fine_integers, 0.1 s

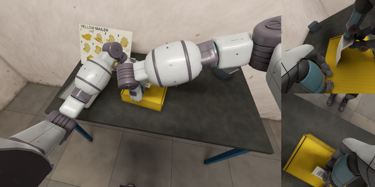R 579 93 944, 86 -11 -50, -49 8 -87, 0, tips 22 46 153, 29 62 155, 6 63 154. L 684 158 883, 0 1 -100, -39 92 1, 11, tips 22 -43 153, 30 -74 154, 6 -75 154. Base. Head 11 54. Camera 126 14 1517, 57 12 -81, 20 -98 0
57925,9295,94385,-14817,17018,-9748,0,2230,4637,15284,2943,6248,15476,585,6324,15405,68352,15826,88288,-6193,30797,137,1063,2182,-4343,15281,2969,-7440,15420,564,-7453,15425,0,0,0,1995,9502

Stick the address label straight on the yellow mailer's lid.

58436,9311,96898,-14817,17028,-9766,0,2331,5244,15108,2990,5850,15330,606,6207,15329,68304,15948,87822,-6222,30831,249,1197,2073,-4164,15318,2969,-7393,15463,662,-7465,15433,3,-10,0,1993,9506
